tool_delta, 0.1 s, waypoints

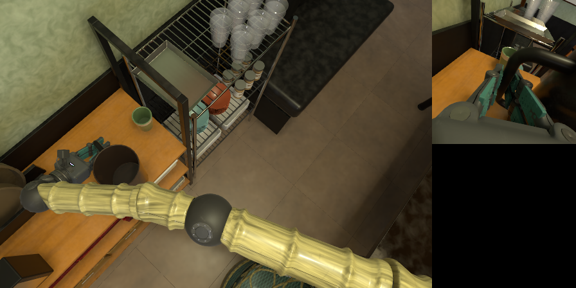R -307 940 278, 51 44 74, 83 -4 -55, 15. Camera 938, 6 95 30, 100 -6 0

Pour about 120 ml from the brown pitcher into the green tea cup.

R508500496500500501486
